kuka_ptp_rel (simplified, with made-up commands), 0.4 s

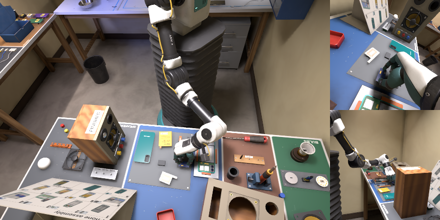R joints 24 13 60 -24 -101 137, 422 -468 32, 16 -20 -97, -77 -64 1, 17, tips 15 21 124, 15 63 126, 6 44 69, -10 41 61, -21 40 56. Torso joints 399. Base. Camera 650 -675 867, -49 33 -81, 66 75 -9

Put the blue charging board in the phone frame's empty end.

PTP_REL {A1 -1.51, A2 -7.44, A3 6.57, A4 -5.38, A5 -5.29, A6 1.27}
GRIP(2.6)
